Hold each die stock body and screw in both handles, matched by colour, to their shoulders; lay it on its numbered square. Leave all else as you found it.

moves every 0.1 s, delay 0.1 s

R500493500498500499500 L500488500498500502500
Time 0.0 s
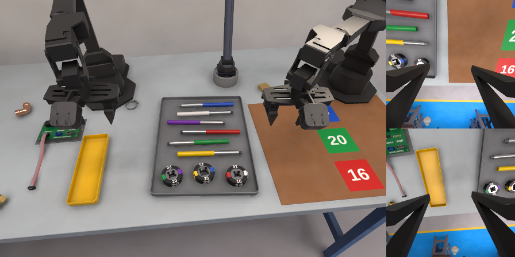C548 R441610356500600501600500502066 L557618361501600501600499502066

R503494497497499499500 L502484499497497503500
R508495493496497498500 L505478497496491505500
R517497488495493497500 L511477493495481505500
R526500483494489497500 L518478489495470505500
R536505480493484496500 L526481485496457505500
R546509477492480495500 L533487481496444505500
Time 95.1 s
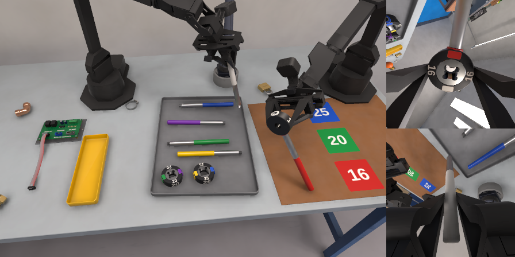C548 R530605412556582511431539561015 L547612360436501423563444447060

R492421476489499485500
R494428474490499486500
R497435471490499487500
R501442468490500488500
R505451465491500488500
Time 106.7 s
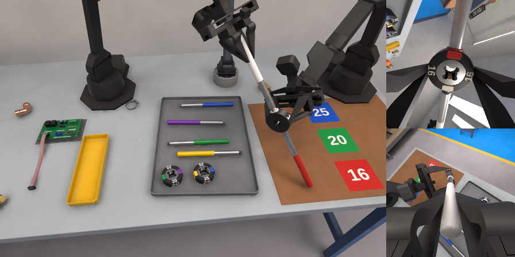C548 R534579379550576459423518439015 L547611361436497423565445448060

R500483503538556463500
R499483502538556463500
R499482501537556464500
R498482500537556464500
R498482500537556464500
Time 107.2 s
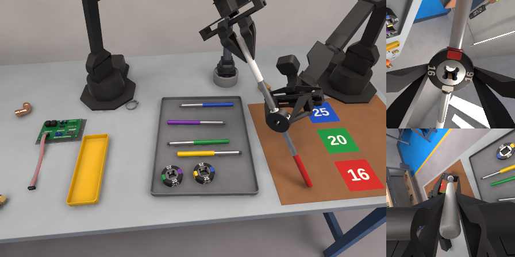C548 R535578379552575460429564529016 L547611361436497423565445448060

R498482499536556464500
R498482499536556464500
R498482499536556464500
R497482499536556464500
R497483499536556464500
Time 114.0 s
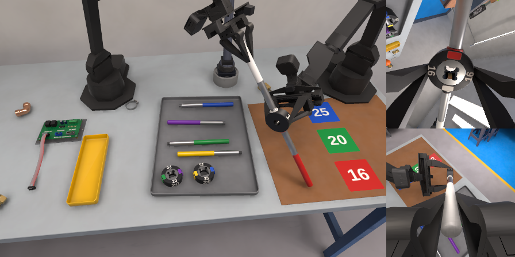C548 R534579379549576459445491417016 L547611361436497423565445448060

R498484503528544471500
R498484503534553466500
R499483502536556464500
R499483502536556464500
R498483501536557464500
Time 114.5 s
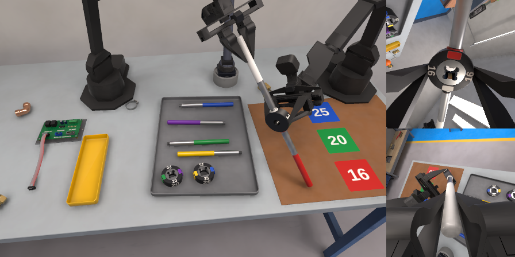C548 R534579379550576459414537464015 L546611361436497423565445448060

R498483499535557464500
R498482498535557464500
R498482498535556464500
R497482498535556463500
R497482498535557463500
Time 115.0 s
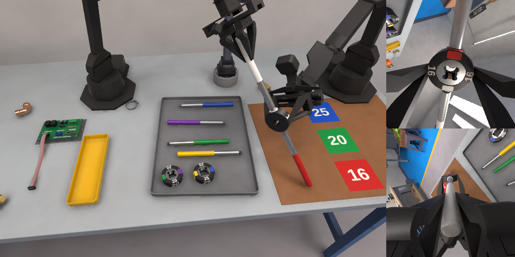C548 R534578379551576459448565555016 L546611361436497423565445448060

R497483497535557463500
R496483498535556463500
R496483498535556464500
R495484498535556464500
R494484498535556464500
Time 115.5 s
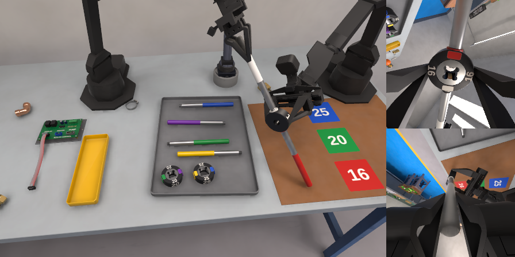C548 R535578378551575458536526590016 L546611361436497423565445448060

R494485498535556464500
R494485498535556464500
R493485499536557464500
R493486499536557464500
R493486500536557464500
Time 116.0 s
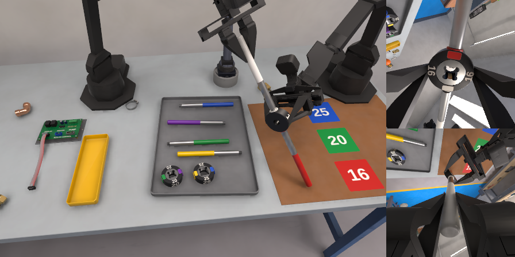C548 R534578378550575457586460532016 L546610361436497423565445448060

R494486501536557464500
R494486502537557464500
R495486503537556464500
R495486503537556464500
R496486503537556464500
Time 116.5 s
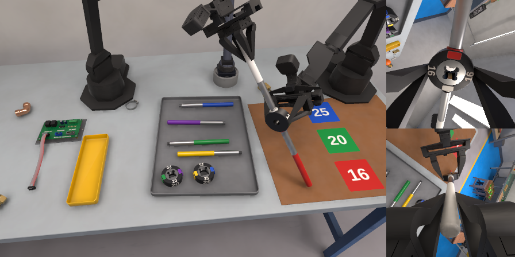C548 R534578378549576457547435440015 L546610361436497423565445448060

R496486503537557464500
R496485503530547470510
R496485502519530480504
R496485502508514489500
hold
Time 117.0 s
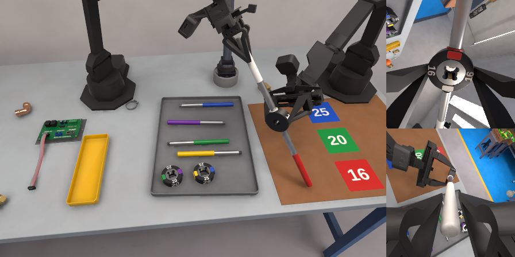C548 R533579379549577458469470409022 L546610361436497423565445448060

R497484500492492502507
R496483499479474512500
R496482498468457522523
R497482498462447528500
R497482499460444530500
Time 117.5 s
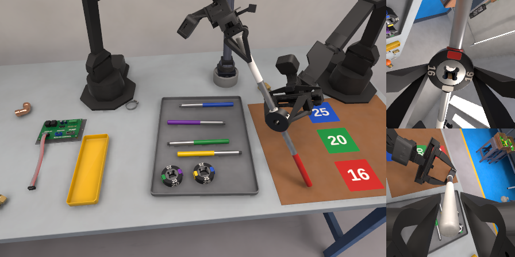C548 R533579378549576458490456411035 L546610361436497423565445448060

R497482499460444531500
R498482499460444530500
R498482499460444530500
R499482500460444530500
R500482501461444529500
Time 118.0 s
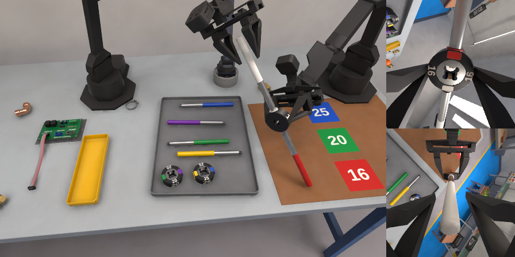C548 R533578378549575456571436470048 L546610361436497423565445448060

R500483502461444529500
R500483503461444529500
R500483503460443529500
R499484503461444530500
R498485503461444530500
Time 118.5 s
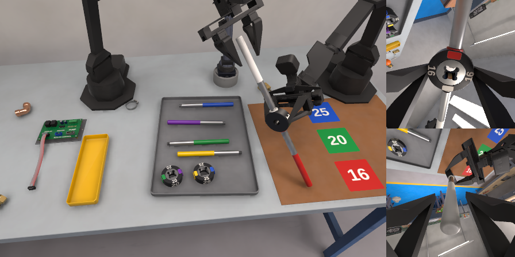C548 R534578378551574457578482560048 L546610361436497423565445448060

R497485504461444530500
R497485504461444530500
R497486504461444530500
R496486504461444530500
R496486504461443530500
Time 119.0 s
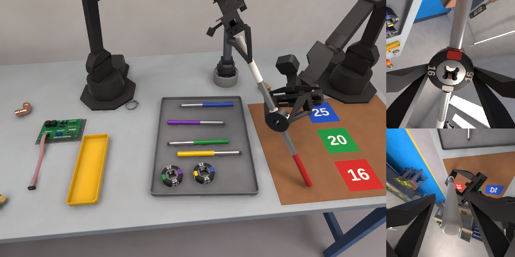C548 R535578378552575458505546589048 L546610361436497423565445448060

R496486504461443530500
R495487504461444530500
R495486502461444530500
R494487501460444531500
R493487500460443532500
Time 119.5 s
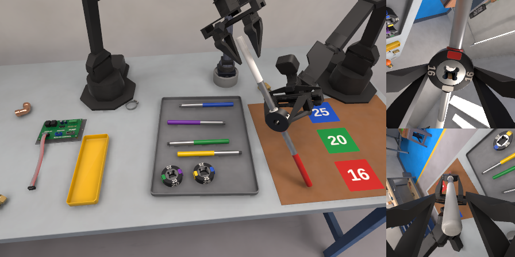C548 R535578379551576459427563526048 L546610361436497423565445448060

R493486500460443531500
R494486500460443531485
R494485499460443531500
R494485499467453525500
R495485500478471515500
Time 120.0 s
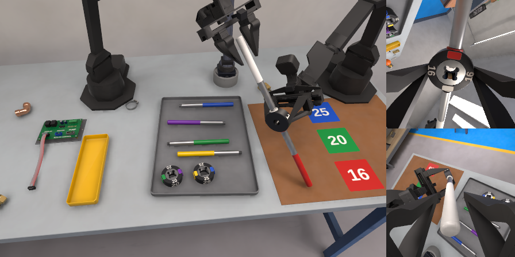C548 R534579379550577459425513435037 L546610361436497423565445448060

hold
R496485500495496500500
hold
hold
hold
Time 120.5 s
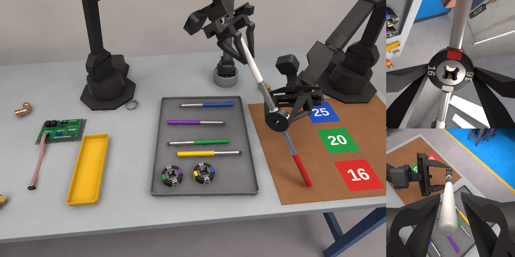C548 R533579378549577458444490418033 L546611361436497423565445448060

R497485502498500497467
hold
hold
hold
hold
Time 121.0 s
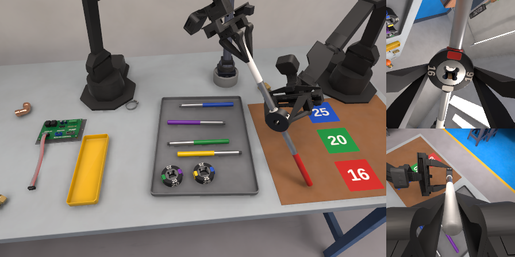C548 R533579379549577458444490418016 L546611361436497423565445448060

hold
R497485501505510491500
R498484502517527481500
R499484503528543471500
R499484503534552465500
R500483502535555464500
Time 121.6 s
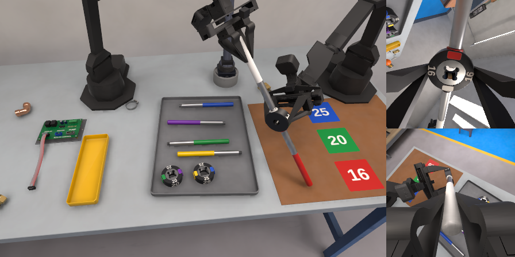C548 R533579379549577459422517439016 L546610361436497423565444448060

R500483501536556463500
R499483501536556464500
R498482499535557464500
R498482499535557464500
R498482498535557463500
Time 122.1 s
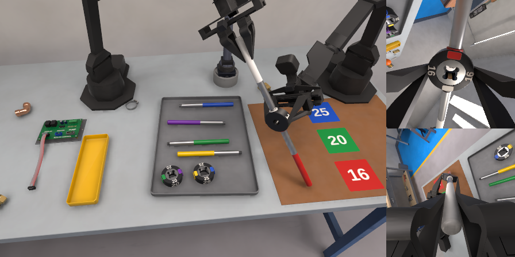C548 R534578379550576459428563530015 L546610361436497423565445448060

R498482497535557463500
R498482497535556463500
R497482497535556463500
R497482497535556463500
R496483497535557464500
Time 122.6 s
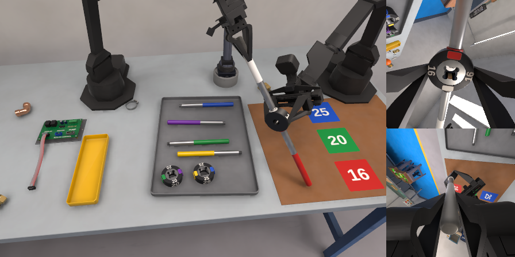C548 R535578379551575458508544589015 L546610361436497423565445448060

R495484497535557464500
R495484498535557464500
R494484498535557464500
R494484498535557464500
R494485498535557464500
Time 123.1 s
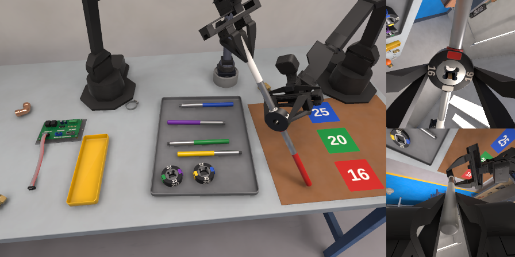C548 R534578378550575457580479557016 L546610361436497423565445448060

R494485498535557464500
R494485499535557464500
R494486500535557464500
R495486501536557464500
R495486502536557464500
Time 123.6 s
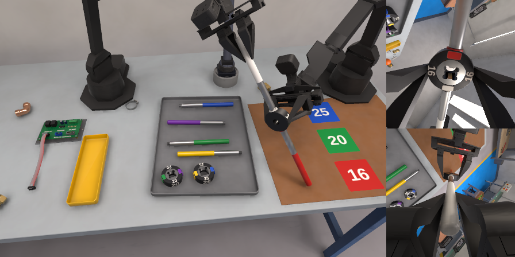C548 R533578378549576456568436465015 L546610361436497423565445448060

R496486503536557464500
R496486503536557464500
R497486503536557464500
R497485502530547469510
R497485502518530479504
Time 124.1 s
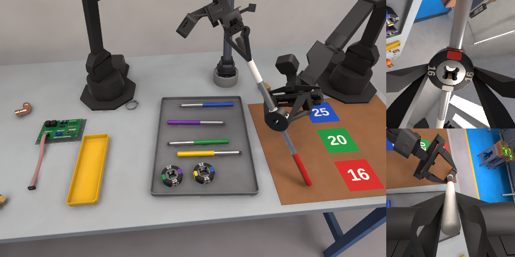C548 R533579378548577458486459410015 L546610361436497423565444448060

hold
hold
R497484500492492502507
R497483498480474512500
R497483497468457523524
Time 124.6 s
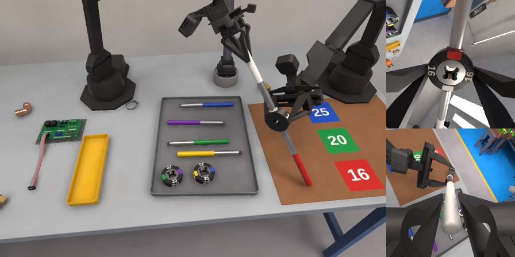C548 R533579378548577458470469410026 L546610361436497423565445448060

R497483498462447528500
R498483498461444530500
R498483499461443531500
R498483499461444531500
R498483499461444530500
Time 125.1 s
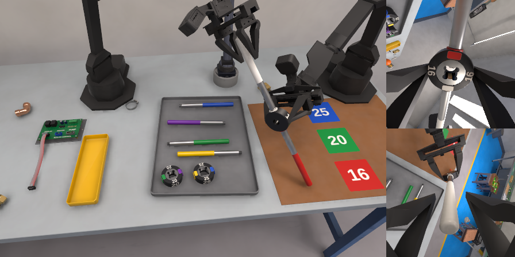C548 R533578378549576456552435445048 L546610361436497423565445448060

R499483500461444530500
R500484501461444529500
R500484502461444529500
R500485503461444530500
R499485503461444530500
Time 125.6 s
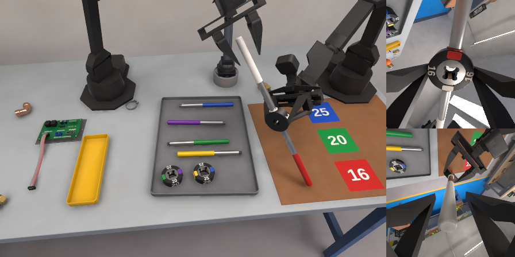C548 R534577377550574456586463536048 L546610361436497423565445448060

R499485504461444530500
R499486504461444530500
R498486504461443531500
R497487504461443531500
R497487504462444531500
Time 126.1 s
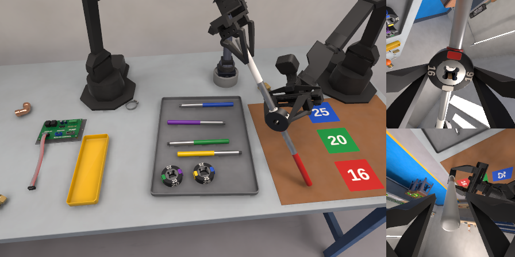C548 R535577378551574457531530590048 L546610361436497423565445448060

R496487504462444530500
R496487504462444530500
R496487503461443530500
R495487502461443530500
R494488502461443531500
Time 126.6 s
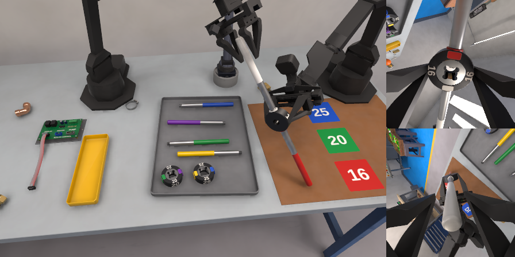C548 R535578379551575459445566551048 L546610361436497423565445448060

R493488500461444531500
R493488500460444532500
R493487499460444531500
R493487499460444531485
R494487500461444531500
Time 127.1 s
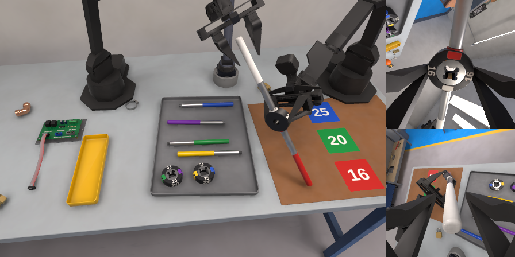C548 R534578379550576459415533459048 L546610361436497423565445448060

R494487500467453526500
R494487500478470516500
hold
hold
hold
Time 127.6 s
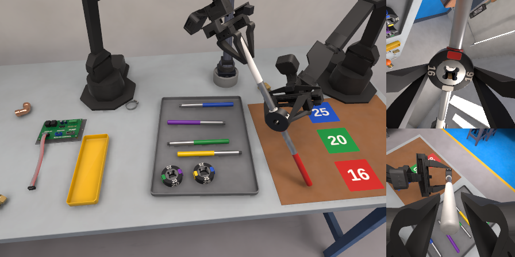C548 R533579378549577458444490418033 L546610361436497423565445448060

R496486502
hold
hold
R496486502498499498467
hold
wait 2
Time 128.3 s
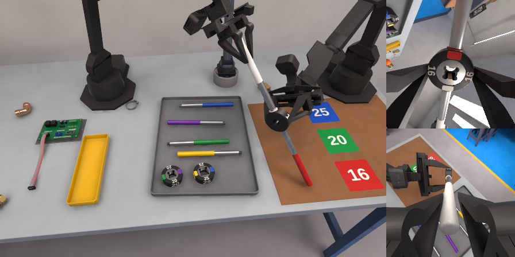C548 R533579378548577458444490418019 L546610361436497423565445448060

hold
hold
R496485502505510491500
R498484502517527480500
R499484502528544470500
R499483502533553465500
